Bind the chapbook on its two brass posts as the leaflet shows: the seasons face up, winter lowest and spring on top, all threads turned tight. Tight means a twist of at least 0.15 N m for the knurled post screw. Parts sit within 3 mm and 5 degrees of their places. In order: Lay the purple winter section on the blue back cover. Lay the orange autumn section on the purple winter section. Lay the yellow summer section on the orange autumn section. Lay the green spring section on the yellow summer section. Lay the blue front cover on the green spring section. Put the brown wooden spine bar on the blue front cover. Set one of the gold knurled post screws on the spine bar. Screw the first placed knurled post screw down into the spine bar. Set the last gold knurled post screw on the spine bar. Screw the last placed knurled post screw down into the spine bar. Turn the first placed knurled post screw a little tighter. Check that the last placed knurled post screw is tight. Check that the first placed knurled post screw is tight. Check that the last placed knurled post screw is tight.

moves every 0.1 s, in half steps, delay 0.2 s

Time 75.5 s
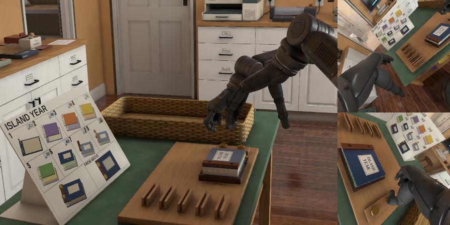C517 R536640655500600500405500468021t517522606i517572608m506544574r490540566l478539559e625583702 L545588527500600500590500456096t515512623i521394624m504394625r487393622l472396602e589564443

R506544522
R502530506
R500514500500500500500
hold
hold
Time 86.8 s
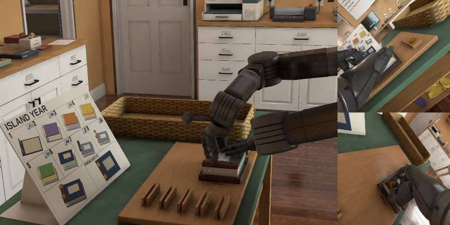C517 R524646608500600500476500597012t517528607i519565609m506545562r490543556l478542550e569587649 L558659625474596514584529455029t555396575i527357597m505347602r482354597l461379588e556600538

R500498500500382500500t499494501i499506500m500499503r500498502l500499502e542468591 Lm499503502
R500496498498380500500t500496499i499505499m500498507r500499504l500499503 Lm499501500r500500499
R500496496498380500500t500499499m500499508r500497504l501498506e555474586 Lm499503504r500501500
R500496496498380500500i499501499m500499507r500499506l501499503 Lm499500500r500500499
R498494496498386502500i499500500m500500505r500500504l501498504 Lm499504505
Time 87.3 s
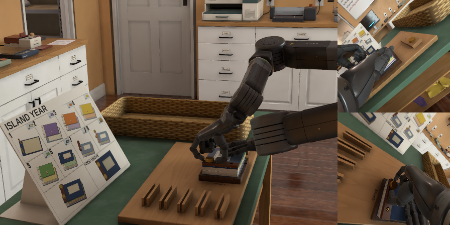C517 R524647609501600500403501523020t516522607i518571608m506543569r490541559l478541554e581578672 L558659625475596513584528455029t555396575i526357597m504347600r482355598l461379588e556600538

R498496496498400502500r500500504l501499503e533476537 Lm500501501r500499498
R500496496498416502500 Li501500500m500504506r500499498
R500496498498424500500r500500502l500500502 Lm500501502r500499497
R498496498498430500500 Lm500502503r500499497
R496494498498434502500m500500501r500500501 Lm500504505r500499497
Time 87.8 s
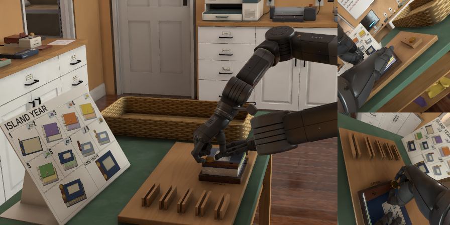C517 R524647608501600501414501449019t516523606i517571608m506543574r490540565l479539558e588573681 L558659625475596513584529455029t555396575i527357597m504347601r482356598l461379588e556600538

R498496496500436502500e498534498 Lr500498496
R502498496500430502500e498568496 Lm500505506r500497494
R502498496500422500500e493588485 Lr500497493
R504498498498414500500t500502500i500498500e481584467 Li499500500r500495492
R502498496500402500500t501505500i501495500 Lr500499498l500501500
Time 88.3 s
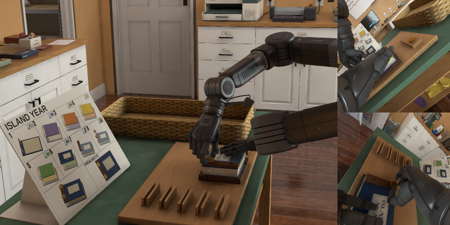C517 R523646608500600501457501410019t516523606i517571608m506543574r490540566l478539559e588578681 L558659625475596513584529455030t555396575i527357597m504346601r483355597l461379588e556600538

R502500496500392500500 Lr500502504
R502498496500408500500i501495500 Lr500503505
R504496498500434500500i500495500 Lr500503504l499496495
R502496500502468500500t499497500i500495500
R500496500502492502500t499499499i500499499 Ll499496494
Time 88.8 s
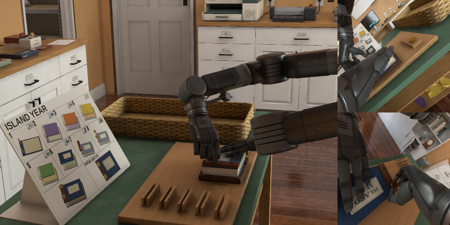C517 R524647608500600499535499406012t518527606i518565608m506543574r490540566l478539559e579591667 L558659625475596513584529455030t555396575i527357597m505346602r482354596l461381591e556600538

R500498500502516502500t500505498i501495497m500500498r500500498l501500498 Lm499505506
R500498500502534500500t501511496i502491494m500500497r500500497e517494531
R500498500500564500500t501511496i502489494m500500497l501500497
R500498500500592500500t501511496i502487494m500500497r500500497 Lm500505505
R502498500500600500500i502488495m500500497r500500497l501500497e552482570
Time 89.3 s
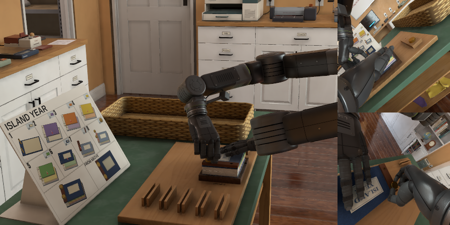C517 R524646608500600500528500404011t517528606i518564607m506543572r490540564l479539558e578590667 L558659625475596513584529455030t555396575i526357597m504346601r482355597l461379588e556600538

R502498500500592500500t501511496i502487494m500500497e538464553
R502500500500584500500m500500497r500500497l500500498 Lm500506506
R502500500500576502500i503486493m500500497l500500498
R502500500500572502500t501511495m500500497r500501497e511458515
R502500500500570500500
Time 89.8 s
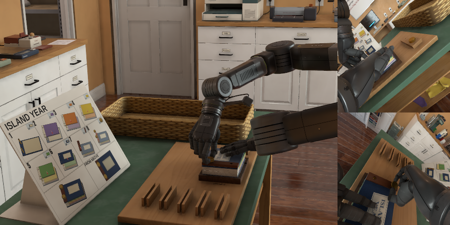C517 R523646608500600500452501413010t517529606i518564608m506543568r490540560l479539554e588585681 L558659625475596513584529455030t555396575i526357597m504346601r483355597l461379588e556600538

R504500498500572500500m500500497r500501498l500501499
R504500498500576500500
R504500498500580500500
R504500498500590500500t502511495i501487493m500502499r499501499l500501499e473520470 Lm499506507
R502500498502602500500
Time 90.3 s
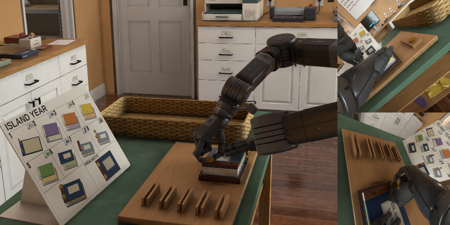C517 R524646608500600500409500458010t517529606i519564608m506543563r490541557l479540552e590579682 L558659625475596513584529455030t555396575i526357597m504347602r482355597l461379588e556600538

R502500498502612500500
R502500498502616500500r500502499l500501499e443524420
R502500498502616500500
R502500498502616500500e450524408
R504500498502616498500e454500407
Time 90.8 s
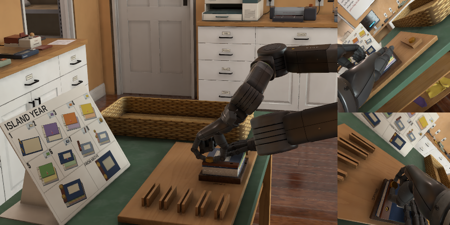C517 R524646608500600499416500554011t517529606i518564608m506545563r490543556l478542551e577586666 L558659625474596513584529455030t555396575i526357597m504346602r482355597l461379588e556600538

R504500498502614498500e456466407 Lm500506506
R504500498504594498500e466458423
R504500498502566498500e477470444
R504498498502534498500
hold
